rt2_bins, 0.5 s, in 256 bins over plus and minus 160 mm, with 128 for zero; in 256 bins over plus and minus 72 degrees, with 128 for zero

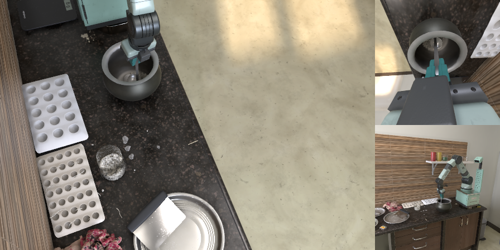R 389 -8 190, -27 -11 -96, 23 -97 5, 10. Camera 1192 -155 1204, -45 19 -87, 34 94 4

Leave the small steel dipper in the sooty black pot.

0 139 131 109 130 136 130 252
